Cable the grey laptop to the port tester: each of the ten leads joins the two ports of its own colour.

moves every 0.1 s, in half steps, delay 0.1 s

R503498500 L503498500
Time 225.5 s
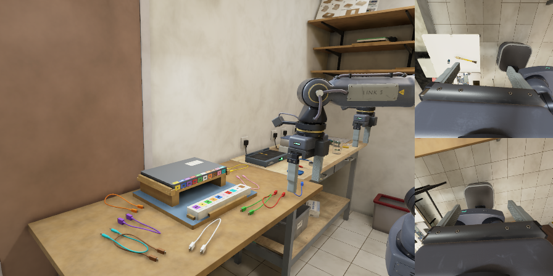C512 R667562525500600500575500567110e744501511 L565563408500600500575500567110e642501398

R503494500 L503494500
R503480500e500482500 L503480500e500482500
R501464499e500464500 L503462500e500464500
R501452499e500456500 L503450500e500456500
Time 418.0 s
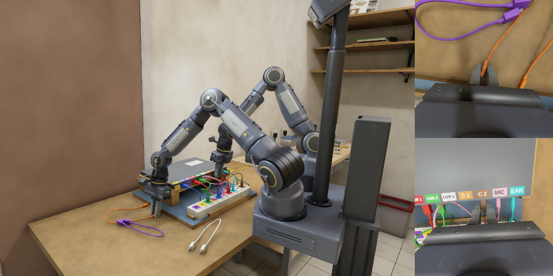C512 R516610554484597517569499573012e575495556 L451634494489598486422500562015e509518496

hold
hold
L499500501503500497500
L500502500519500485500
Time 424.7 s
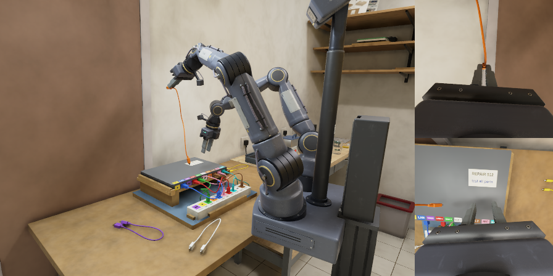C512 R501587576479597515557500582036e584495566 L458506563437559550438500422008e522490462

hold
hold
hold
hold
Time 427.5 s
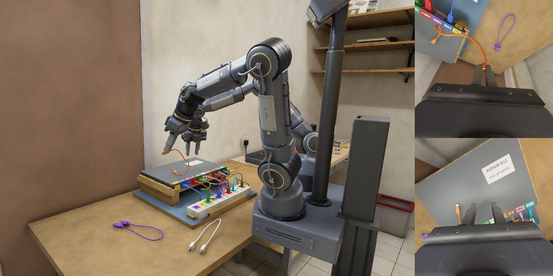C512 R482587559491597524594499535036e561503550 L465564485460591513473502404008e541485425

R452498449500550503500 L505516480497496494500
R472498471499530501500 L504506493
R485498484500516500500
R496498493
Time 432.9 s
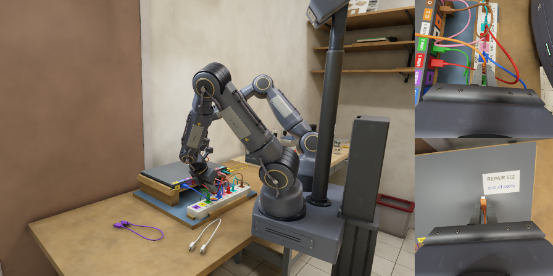C512 R487600570481597518569500572012e566504562 L510612511541581543572500431008e505500446

hold
hold
hold
hold
L500508500
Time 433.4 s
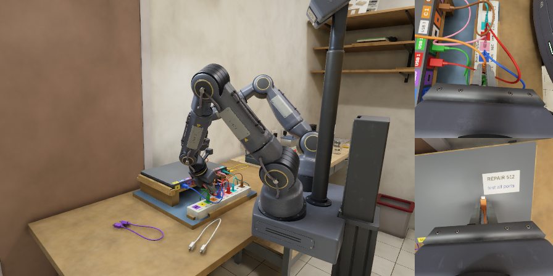C512 R487600570481597518569500572012e566504562 L510613511540581542572500431008e505500446

L500516500
L501520499
L503520500500498500500
L503512500
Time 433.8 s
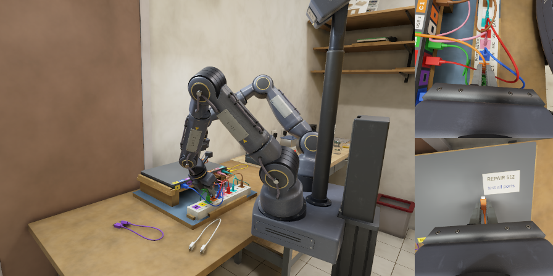C512 R487600570481597518569500572012e566504562 L510616511540581543572500431008e502502447

L503508500
hold
hold
L501510499
L501516499
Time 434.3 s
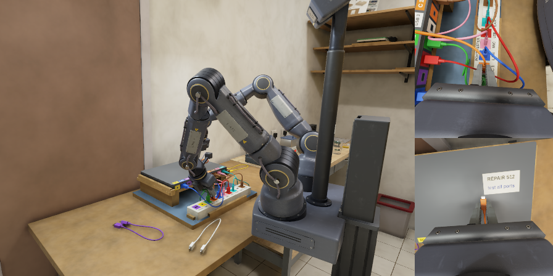C512 R487600570481597518569500572012e566504562 L510617511541580543573500431008e501503447

L500516500
L500518500
hold
L500518500
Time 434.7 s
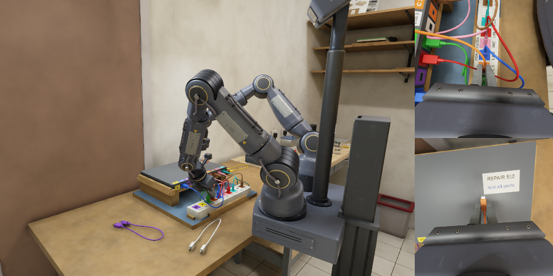C512 R487599570481597518569500572012e566504562 L510618511542580544572500431008e500504447

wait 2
L500510500499500501500
L500502500500500500512
L500500500
hold
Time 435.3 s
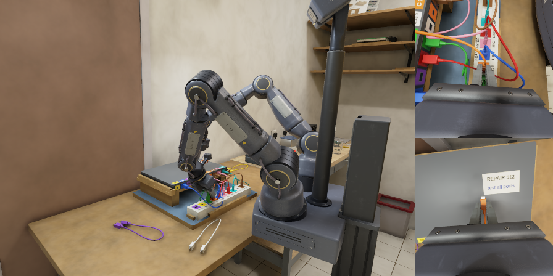C512 R487600570481597518569500572012e566504562 L510618511543579544572500430008e500505446

hold
hold
hold
R506498497
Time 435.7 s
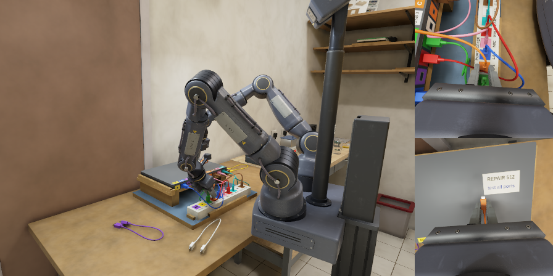C512 R487600570481597518569500572012e566504562 L509618511542579544572500431020e500505447

R521498484
R537498466 L503494500
R554496452 L503466497
R565496443 L500432494
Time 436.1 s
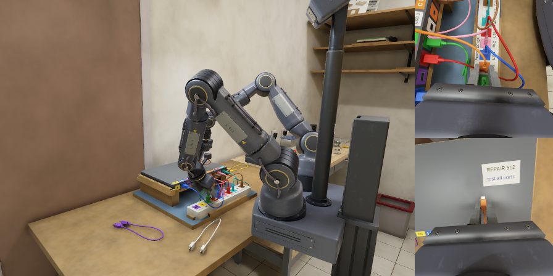C512 R492599565481596518569500572012e569501560 L509617511542579544572500431020e500504446

R567496440 L497404494
R567496440499500499500 L493388493
R566500438 L481384488499502507500
R560508444 L464394480496504516500
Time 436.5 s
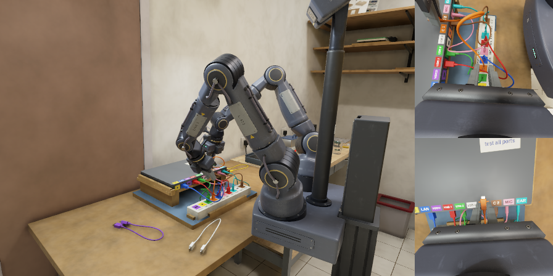C512 R507599551481597518569500572012e576493554 L508595509541580544572501431020e514494440

R541530465 L431426468494508530500
R521550484 L398456457492512547516
R504548496 L384482451489516556500
R500538503 L377494447488518560500
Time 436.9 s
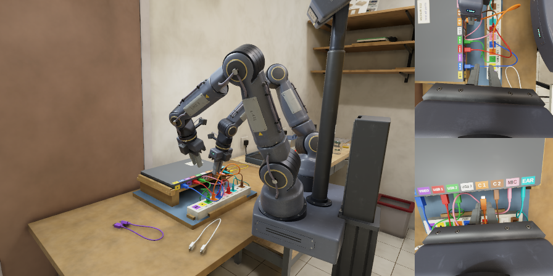C512 R514606544482597518569500572012e577492550 L490581502520591537565516425020e526488433

R500522503e483510506 L382506444486524558500
R501510501 L384514443485528560500
L386520446482534560500
L391526447479538560500
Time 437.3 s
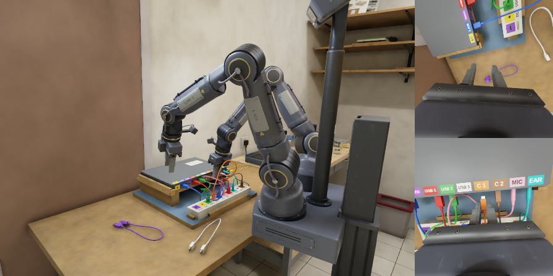C512 R513611545482597518569500572012e573494550 L463583490484595527538531413036e527488432

L401532454479542557500
L407540459481546556500
L420556466479548552500
L433574473479550549500
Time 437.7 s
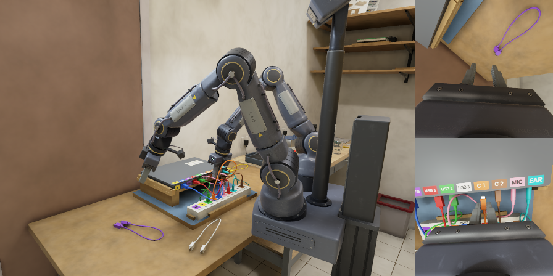C512 R513611545482597518569500572012e573494550 L441590481454586524495525403036e521490433

L449594485482546543500
L467606491486540533500
R501500501 L482594499488532524500
L490574499492522517500
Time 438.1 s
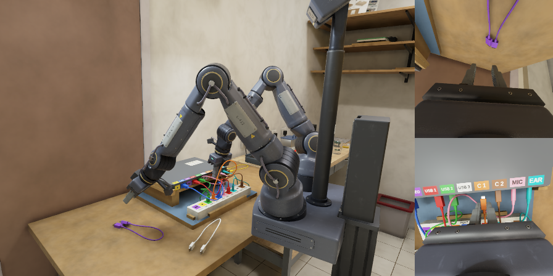C512 R513611545482597518569500572012e573494550 L431611477441574532459506409036e507498444

L496546499495512511500e466536548
L501524499497506506500e483522533
hold
L503500500
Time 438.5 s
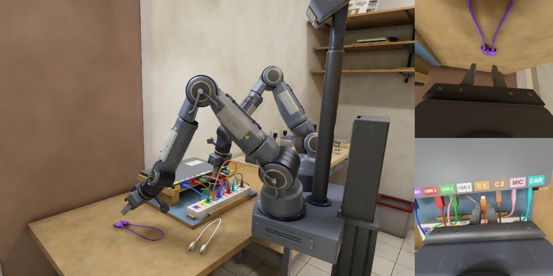C512 R513611545482597518569500572012e572494550 L429620477439571535451500413036e499506455

hold
hold
R499498504 L501498501
R495498506
R490500510
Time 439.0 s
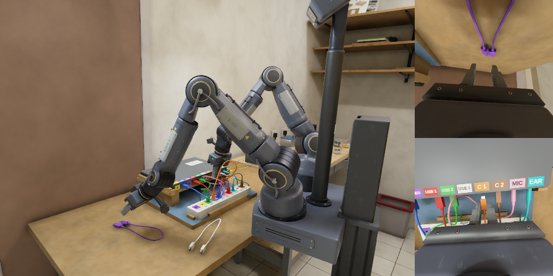C512 R512611545482597518569500572012e572494550 L429620477439571535451500413036e499507455

R489500515
R492498512
R495498509500500503500
hold
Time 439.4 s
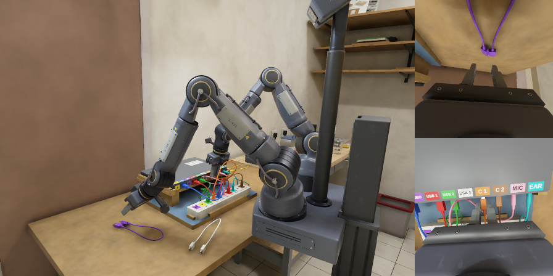C512 R511611547483597517569500573012e572496552 L429620477438571535451500413036e499507456

hold
R493498510
R489498512
R488498513
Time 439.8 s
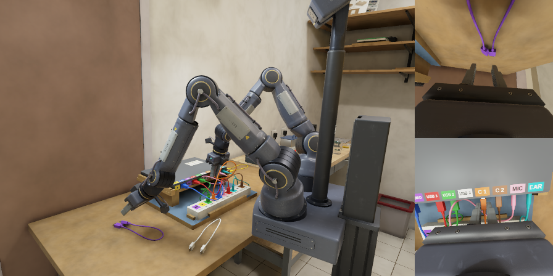C512 R511611547482597517569500573012e572496552 L429620477439571535451500413036e498507456

R485498516
R485498516
R485498516
hold
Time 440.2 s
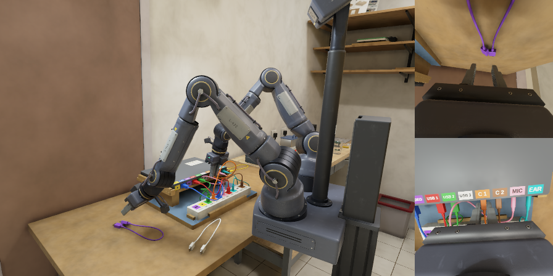C512 R510611547483597516569500573012e571496553 L430619477438571535451500413036e498507456

hold
L500500503500500500476
hold
hold
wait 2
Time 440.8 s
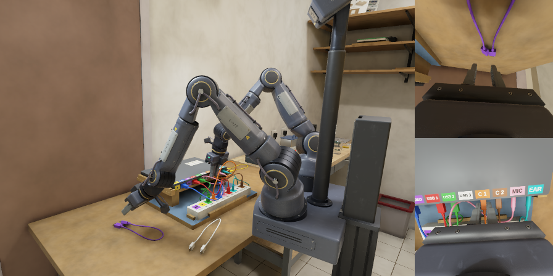C512 R510611547483597516568500573012e571496553 L430620477438571535451501413024e498507456

hold
L501502501500498500500
L511514500498488496500e503504541
L523530499497476492500e505510576
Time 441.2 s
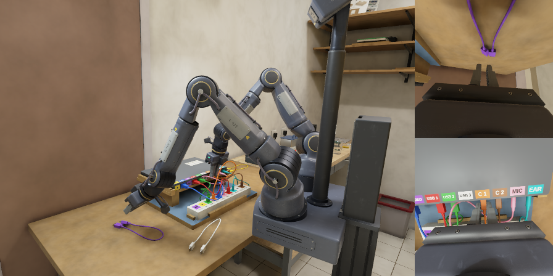C512 R510611547483597516568500573012e571496553 L430620477438571534453501412012e498507456

L528544499495468490500e506522590
L527550498494466492500e504530586
L518542498496478493500e499530559
L506530500e494524530
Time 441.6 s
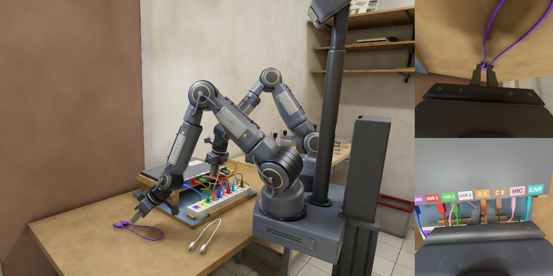C512 R510611547483597516568500573012e571496553 L436630476437576517474500403012e499511473

L501520501e492518512
L500510500500498500540e496508504
L500502500500500500540e497502500
L500500500500500500540e499500499
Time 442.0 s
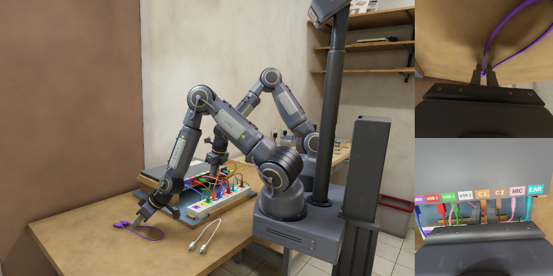C512 R510611547483597516568500573012e571496553 L436633476438577516476501403012e498515477

L499500499500500500540e498500496
L497500497500500500539e497500494
L491498495e495500490
L486500495e494502489
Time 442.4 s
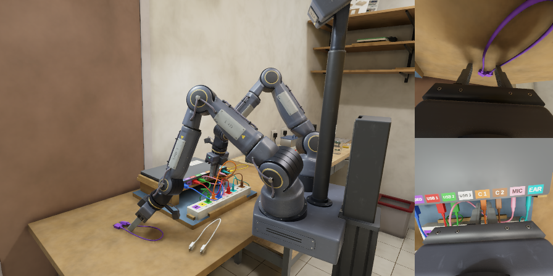C512 R510611547483597516568500573012e571496553 L435633475438577516476501403052e498515477

L480500498e493504490
L479498502e493502490
L480500503e494504492
L485498505e497502494
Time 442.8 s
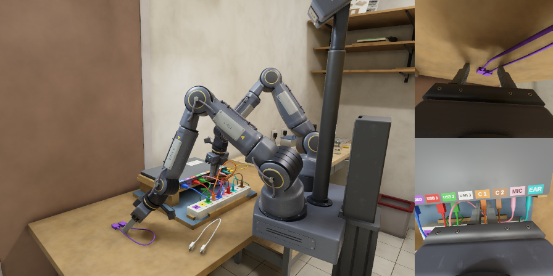C512 R510611547483597516568500573012e571496553 L431633475438577516476501403065e496516475

L492484506e504490493
L496470504500500503469e512478493
L502456507502500513500
L506450511505500521500
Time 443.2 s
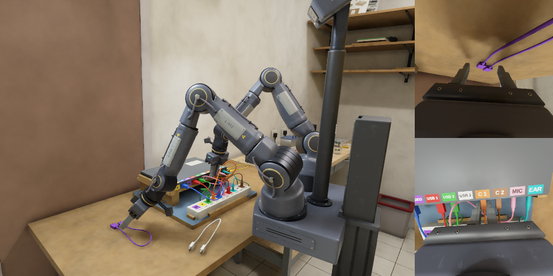C512 R510611547483597516568500573012e571496553 L429629475436575516476500403065e497514473

L507456512506500525500e527496544
L506466511505500527500e523510557
L503478508503500520500e513514545
L500488506502500513500
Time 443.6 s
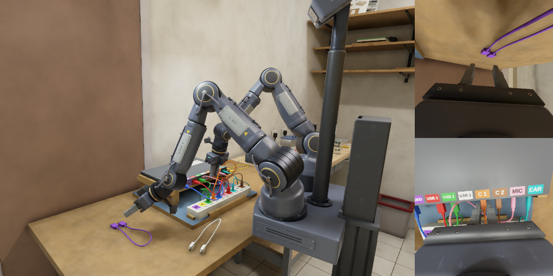C512 R510611547483597516568500573012e571496553 L431620477423561520476500403034e504513484

L501496501
hold
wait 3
L500500503
L497502503
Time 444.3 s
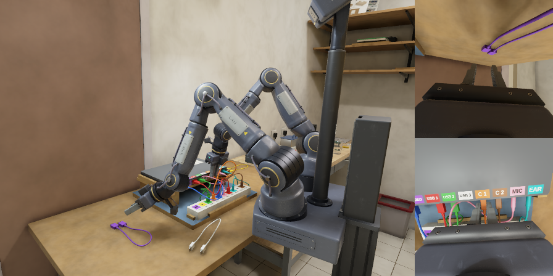C512 R510611547483597516568500573012e571496553 L431619477421559520476500403034e504514485

L496502504
hold
hold
hold
L496512499500516500493
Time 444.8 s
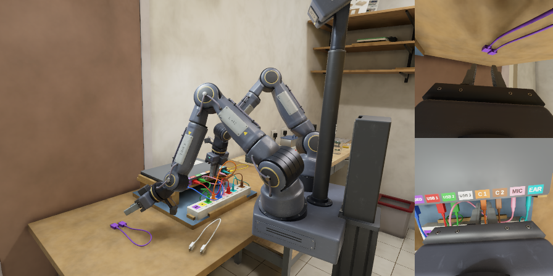C512 R510611547483597516568500573012e571496553 L430619478421559520476500403034e503514485

L490526496500534500500
L484540491500544500500
L486546492500546500500
L491542495500532500500
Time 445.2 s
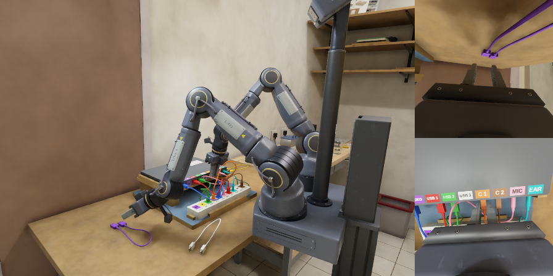C512 R510611547483597516568500573012e571496553 L428625477427559535456500410027e495519477

L497530500
L500520503500502500500
L500510503
L497506503
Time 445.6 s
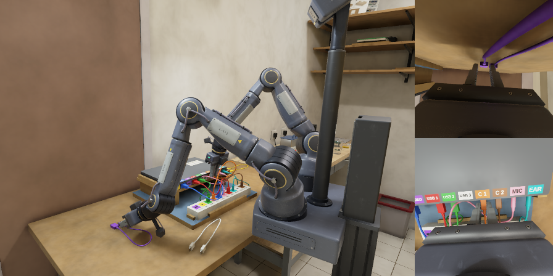C512 R510611547483597516568500573012e571496553 L427632476433559546444500417027e489526473

L495504506
L490502507
L489500509500500500473
L493500507
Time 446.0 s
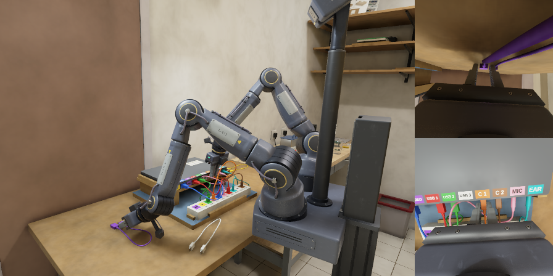C512 R510611547483597516568500573012e571496553 L426633477433559545444500417027e488528473

hold
hold
hold
hold
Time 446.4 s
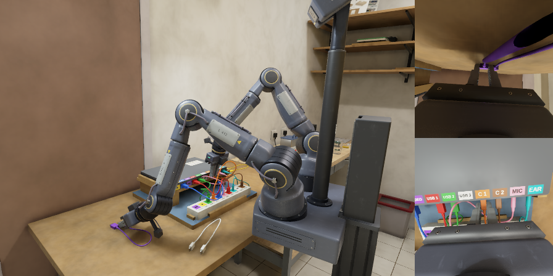C512 R510611547483597516568500573012e571496553 L425633477433559546444500417019e488528474

hold
hold
R492498509503500503500 L500464503
R500500503500500500510 L500424503
R501500501500500500509 L503394506500502500500
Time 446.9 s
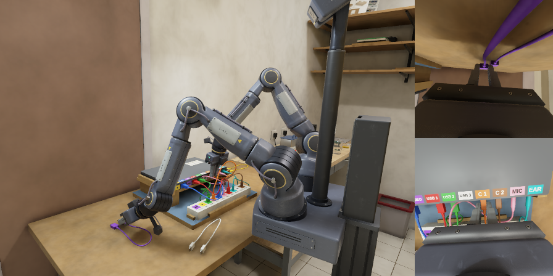C512 R510611548484597516568499573012e571496553 L424628478433559546444500417019e490525473

L504378507500504500500
L507372507500504500500
L507372507500504500500
L506370508500506500500
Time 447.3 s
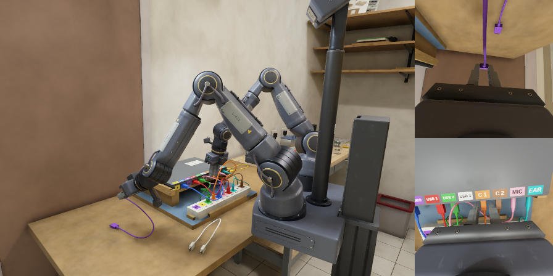C512 R510611548484597516568499573022e571496553 L425602479434559547442500419019e503504466

R504494498 L506368508500506500500
R503470500 L506368508500504500500
R501444501499500501514 L505370510500504500500
R498426514500498503500 L506372514500506500500
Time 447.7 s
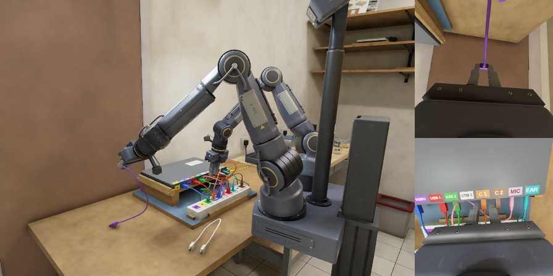C512 R510607548484597516568499573021e573495553 L426574481436559550439500421019e521489452

R493420531501496501500 L510372518500506500500e562476484
R485436557500492500500 L515378528500506500500e555482500
R477458580501488501500 L517382540500506500500
R472470591501488501500 L520384555500506500500
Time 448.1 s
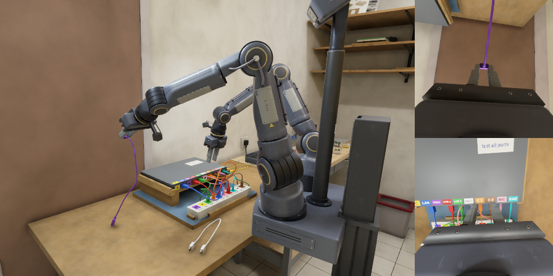C512 R506591560482597516564500577036e583492560 L428543487438559553435500424019e538482447

R473478587500488503500 L526392566500506500500
R480484571502490504500 L532402577500506500500
R486488553503492503500 L537408587500506500500
R494492524 L540420595500506500500
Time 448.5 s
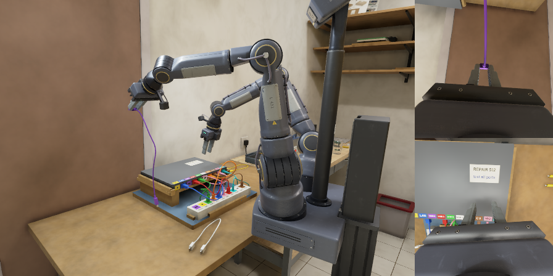C512 R502587574479597515558500581036e584494565 L433523501441559555432500427019e544481452

R499496507 L540432601501506501500
L542444610501508501500
L545456613
L545472613501506499500
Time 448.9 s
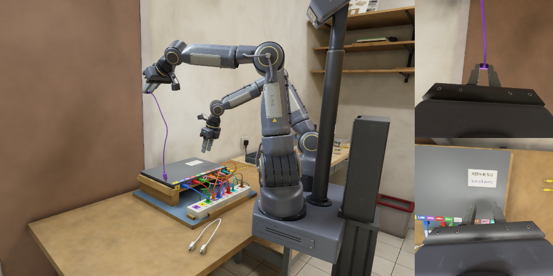C512 R501587577479597515557500582036e584495566 L442509523443559558429500430019e549482464

L545484610
L540494601501504501500
L536496591501504501500
L531498575500504500500
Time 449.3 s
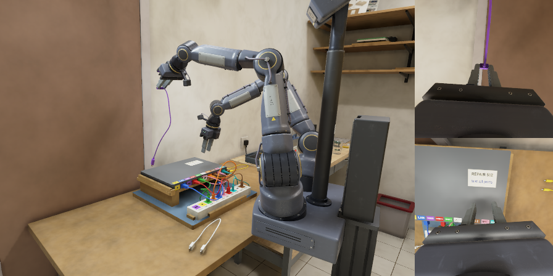C512 R501587577479597515557500582036e584495566 L451507547445559560427500432019e553485477

L526498563500504500500
L521498547
L517498538
L511498524
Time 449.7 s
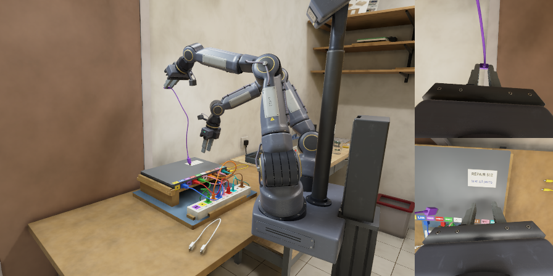C512 R501587577479597515557500582036e584495566 L456506560446559561425500433019e554489485

L507498512501502501500
hold
L501498499500500500500
hold
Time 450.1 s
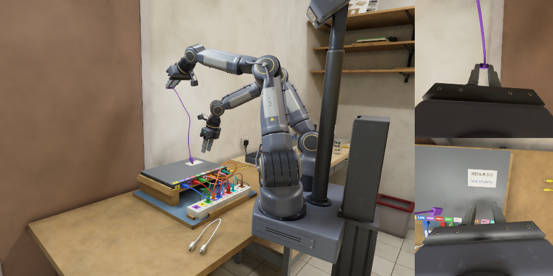C512 R501587577479597515557500582036e584495566 L457506563447558561425500434019e554490487

hold
L503498497
hold
R501500496
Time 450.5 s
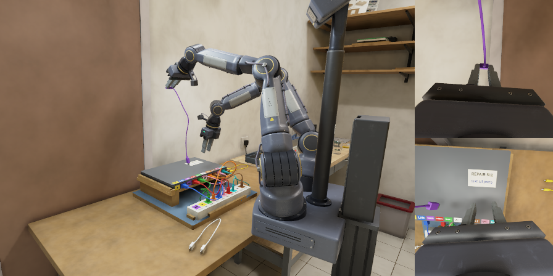C512 R501587577479597515557500582036e584495566 L457506563447558561425500434019e554490488

R500500494
hold
hold
hold
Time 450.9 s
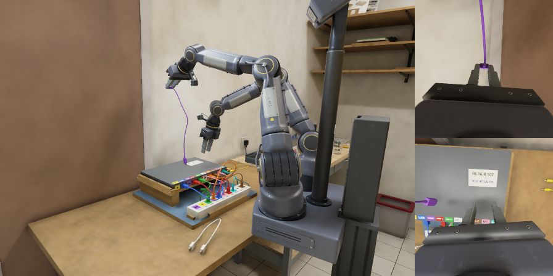C512 R501587576479597515557500582036e583495566 L457506563446558561425500434019e554490488

hold
hold
R501498499
hold
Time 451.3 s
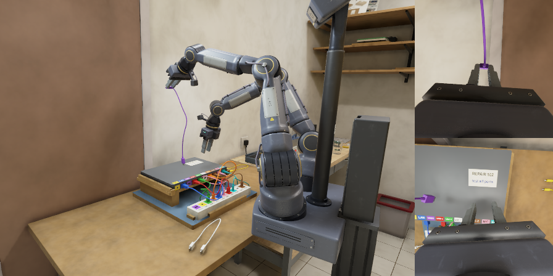C512 R501587576479597515557500582036e583495566 L457506563446558561425500434019e554490488

hold
hold
hold
hold
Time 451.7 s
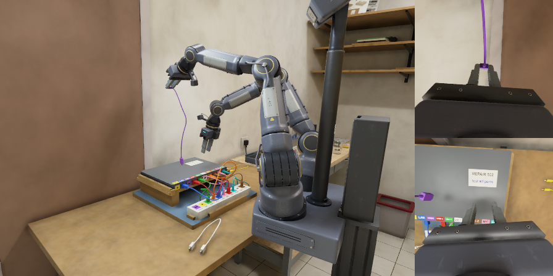C512 R501587576479597515557500582036e583495566 L457506563446558561425500434019e554490488

hold
hold
hold
L501502493
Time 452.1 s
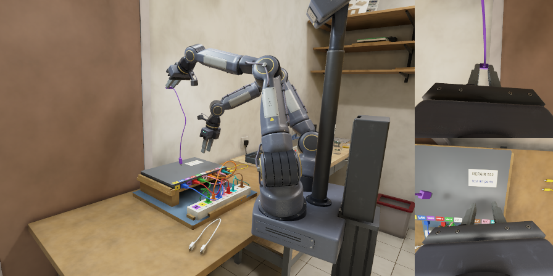C512 R501587576479597515557500582036e583495566 L457506563446558561425500434019e554490488

L505520469494506497500
L509540437490510496500
L513560410487514493500
L515572399484518491500
